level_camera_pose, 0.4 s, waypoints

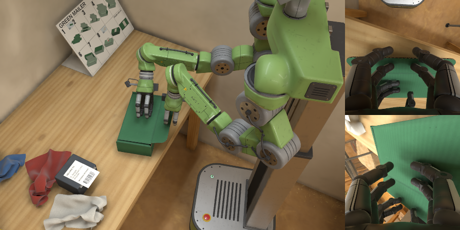R -92 1186 925, -5 74 -67, 16 67 73, 30, tips 19 -23 147, 18 23 146, -18 25 147, -18 -24 146. L 25 1183 907, -5 100 -1, -17 -1 -99, 34, tips 18 25 147, 18 -25 146, -18 -24 146, -18 25 147. Base. Camera 2113, 2 79 61, 100 -2 0
R477797481495574433516567573030t500500500i500500500m500500500r500500500 L506796477495600499483499401034t500500500i500500500m500500500r500500500 B500500500

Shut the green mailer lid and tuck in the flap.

R477796481495574433516567573030i500501500m500500499 L506807476494600500483499401034
